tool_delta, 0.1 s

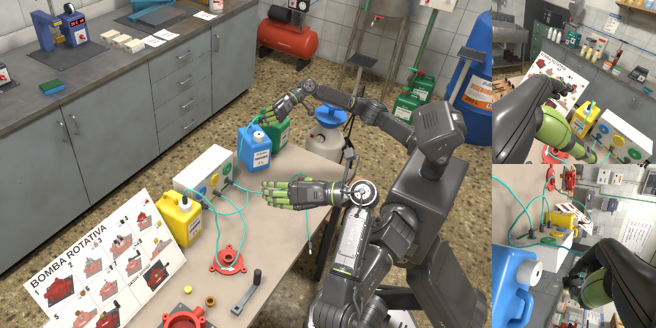R 102 941 1310, -84 54 9, -15 -7 -99, 2, tips 5 35 122, 16 60 124, 7 45 63, -10 44 56, -22 42 51. L 135 774 796, -46 52 72, 88 18 43, 96, tips 15 12 123, 21 -106 124, 4 -106 125, -13 -107 122, -28 -104 102. Base. Camera 1180, 3 66 75, 100 -4 0

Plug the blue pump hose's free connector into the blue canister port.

R507500507491497514498t506510497i501493498m500500500r500499501l500500500 L500500501500500500500 B500500500
